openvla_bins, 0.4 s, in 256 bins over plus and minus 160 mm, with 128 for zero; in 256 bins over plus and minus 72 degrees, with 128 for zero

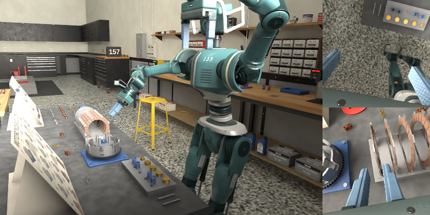R -250 29 1288, -63 76 -16, -47 -21 86, 22. L 103 -184 746, -1 97 23, -46 -21 86, 110. Base. Camera 1355, 1 -97 -23

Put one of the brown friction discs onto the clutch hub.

123 133 128 128 128 128 51 128 128 128 128 128 128 255 128 128 128
